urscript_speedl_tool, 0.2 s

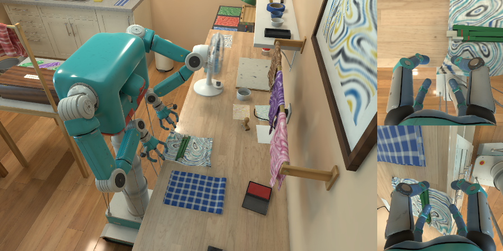R -148 1050 888, 48 87 -10, -45 34 83, 57, tips 0 -35 123, 35 0 124, 0 35 123, -35 0 123. L -100 1051 1120, 48 87 -10, 45 -34 -82, 57, tips 0 35 123, 35 0 123, 0 -35 124, -35 0 123. Base. Camera 2011, 0 69 73, 100 1 0

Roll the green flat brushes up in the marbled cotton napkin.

speedl(in_tool([0.109, 0.074, -0.025, 0.37, -0.36, 0.00]), a=5) # right
rq_move(139) # right
set_thumb([0.000, 0.000, 0.000]) # right
set_index([0.000, 0.000, 0.000]) # right
set_middle([0.000, 0.000, 0.000]) # right
set_ring([0.000, 0.000, 0.000]) # right
speedl(in_tool([-0.073, -0.118, -0.017, -0.37, 0.34, -0.01]), a=5) # left
rq_move(138) # left
set_thumb([0.000, 0.000, 0.000]) # left
set_index([0.000, 0.000, 0.000]) # left
set_middle([0.000, 0.000, 0.000]) # left
set_ring([0.000, 0.000, 0.000]) # left
set_base([0.000, 0.000, 0.00])
